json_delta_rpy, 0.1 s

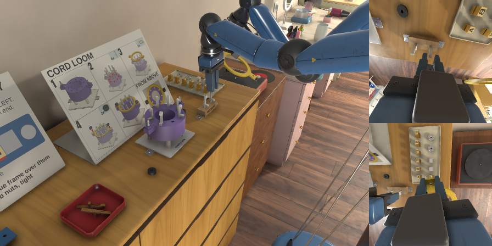R 599 -308 1194, 43 -8 -90, -18 -98 0, 23. L 592 -141 1123, -10 4 -99, -33 -94 0, 18. Camera 464 869 1676, 18 -80 -58, -97 -23 2

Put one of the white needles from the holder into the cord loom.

{"right": {"grip": 0.10}, "left": {"position": {"x": 0.0, "y": -0.6, "z": -7.6}}}
